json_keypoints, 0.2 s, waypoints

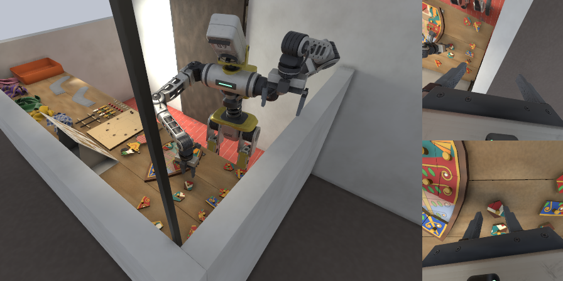R 465 -24 78, 0 0 -100, -6 100 0, 46. L 377 339 539, 0 0 -100, 0 100 0, 110. Base. Camera 1062 454 960, -65 -37 -66, -49 87 -1
{"right": {"points": [465.6, -23.6, 198.5, 467.1, -56.8, 78.5, 463.3, 9.3, 78.4]}, "left": {"points": [376.7, 338.7, 658.9, 376.8, 403.8, 538.9, 376.9, 273.8, 538.8]}, "base": [0.0, 0.0, 0.000]}

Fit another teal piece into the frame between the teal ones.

{"right": {"points": [487.2, -13.0, 196.0, 488.9, -46.2, 76.0, 486.4, 20.0, 76.0]}, "left": {"points": [376.7, 338.7, 658.9, 376.6, 403.7, 538.9, 376.8, 273.7, 538.9]}, "base": [-0.1, 0.0, 0.000]}
